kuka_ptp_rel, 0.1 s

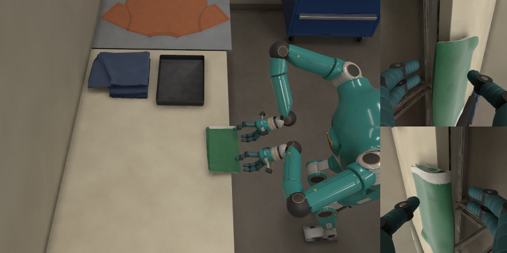R joints 137 44 -123 129 -153 83 136, 555 -80 18, 86 0 -51, -51 0 -86, 68, tips 0 -43 146, 12 42 147, -12 42 147. L joints 104 53 -86 130 17 -94 -75, 557 83 19, 86 0 -51, 51 -1 86, 67, tips 0 43 145, 12 -42 147, -12 -42 147. Torso joints 343. Base. Camera 791 1049 1651, 0 -58 -81, -100 0 0

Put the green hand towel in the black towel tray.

R: PTP_REL {A1 -0.17, A2 0.06, A3 -0.07, A4 -0.28, A5 -0.20, A6 -0.23, A7 -0.10}
R: GRIP(68.2)
L: PTP_REL {A1 -0.06, A2 -0.03, A3 -0.02, A4 -0.49, A5 -0.07, A6 0.45, A7 -0.12}
L: GRIP(67.5)
